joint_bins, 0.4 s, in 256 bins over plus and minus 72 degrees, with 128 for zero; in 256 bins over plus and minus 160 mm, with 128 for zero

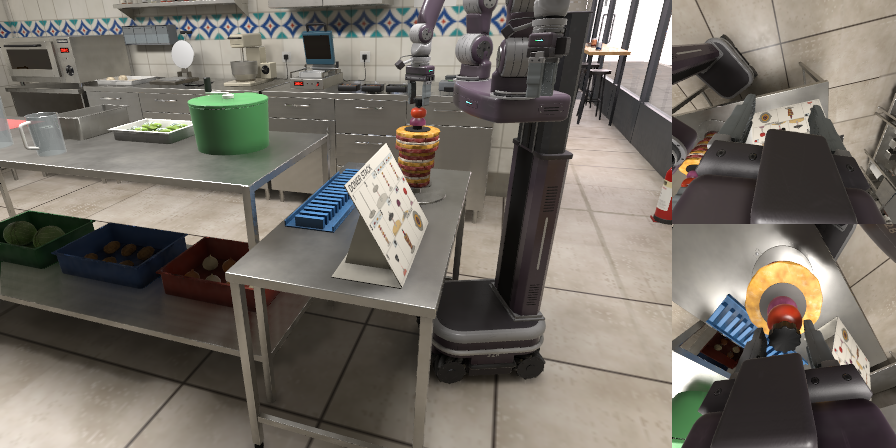R joints -20 -3 25 134 0 24 163, 271 -112 1055, -1 0 -100, -59 81 1, 54. L joints 77 0 2 127 0 44 58, 126 478 1167, 2 10 -100, 71 70 8, 77. Torso joints 798. Base. Camera 651 1520 1328, -4 -91 -41, -100 5 -3

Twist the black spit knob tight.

128 128 128 128 127 128 52 147 128 128 128 128 128 128 128 210 128 128 128 128
